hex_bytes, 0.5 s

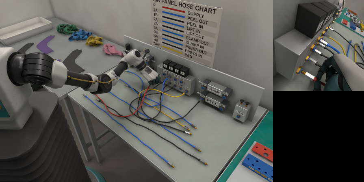R 54 823 1084, 15 97 17, 75 0 -66, 0, tips 18 36 107, 20 51 109, 7 45 62, -10 44 56, -22 42 51. Base. Camera 854, -5 63 78, 100 7 0

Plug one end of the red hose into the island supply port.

82F80A80F800800800FFF80882D7D280E7CF7D3800800800800800800800800800800800800
